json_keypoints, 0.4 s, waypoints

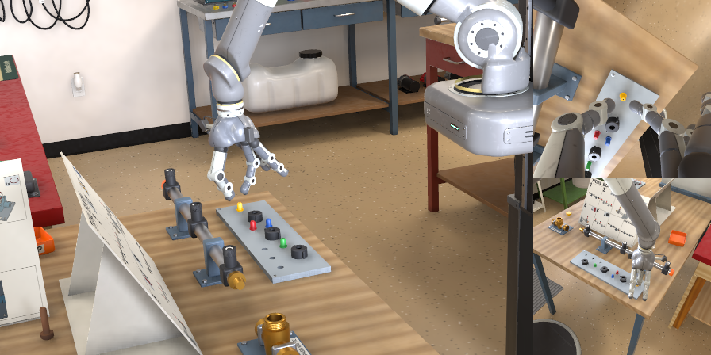R 501 -370 68, 0 0 -100, -85 -53 0, 23, tips 0 -24 176, 30 125 157, 0 22 178, -30 123 159. Base. Camera 786 1535 735, -17 -93 -32, -98 21 -7
{"arm": {"points": [500.5, -369.5, 188.4, 518.9, -358.1, 68.4, 482.3, -381.0, 68.4], "thumb": [0.0, -24.1, 175.9], "index": [30.3, 124.6, 156.7], "middle": [0.0, 22.4, 178.0], "ring": [-30.3, 122.8, 158.8]}, "base": [0.0, 0.0, 0.000]}

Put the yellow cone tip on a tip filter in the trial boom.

{"arm": {"points": [496.6, -368.1, 181.6, 515.3, -357.1, 61.7, 479.4, -379.7, 61.6], "thumb": [0.0, -24.1, 176.1], "index": [30.3, 124.0, 157.5], "middle": [0.0, 22.5, 177.4], "ring": [-30.3, 125.0, 157.1]}, "base": [0.2, 0.0, 0.000]}
